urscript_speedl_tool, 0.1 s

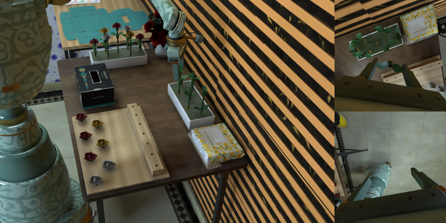R -632 757 746, 0 100 0, -83 0 -55, 110. L 76 812 1265, 13 99 -4, -25 0 -97, 66. Base. Camera 1040, 2 62 78, 100 -4 0

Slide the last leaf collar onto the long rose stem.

speedl(in_tool([0.000, 0.000, 0.000, 0.00, 0.00, 0.00]), a=5) # right
rq_move(0) # right
speedl(in_tool([0.055, -0.085, -0.009, 0.13, 0.02, -0.66]), a=5) # left
rq_move(119) # left
set_base([0.000, 0.000, 0.00])
